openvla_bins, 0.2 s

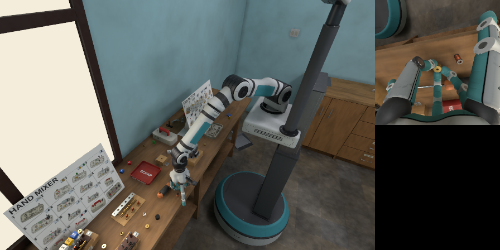R -42 342 1109, -2 80 60, -100 -7 7, 15, tips 0 -14 146, 104 -34 136, 9 12 146, -10 13 146, -105 -34 136. Base. Camera 958, 2 -80 -60

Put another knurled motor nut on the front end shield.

128 126 127 128 128 128 0 128 127 128 127 128 129 128 128 128 128 128 128 129 128 129 128 128 128
